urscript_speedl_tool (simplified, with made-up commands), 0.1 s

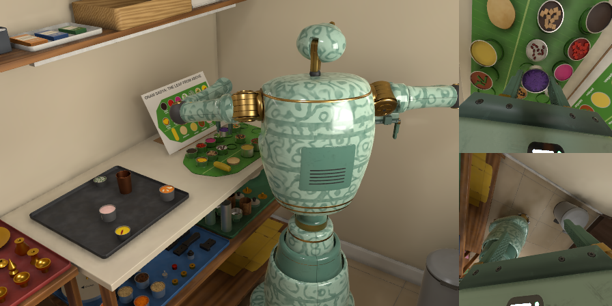R 647 902 1790, 0 100 0, 100 0 8, 110. L -48 894 1875, 0 100 -1, -87 1 49, 49. Base. Camera 994, -1 47 88, 100 3 0

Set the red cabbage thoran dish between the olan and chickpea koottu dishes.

right: speedl(in_tool([0.000, 0.000, 0.000, 0.00, 0.00, 0.00]), a=5)
right: rq_move(0)
left: speedl(in_tool([-0.087, -0.055, 0.041, 0.01, -0.01, -0.03]), a=5)
left: rq_move(163)
set_base([0.000, 0.000, 0.00])
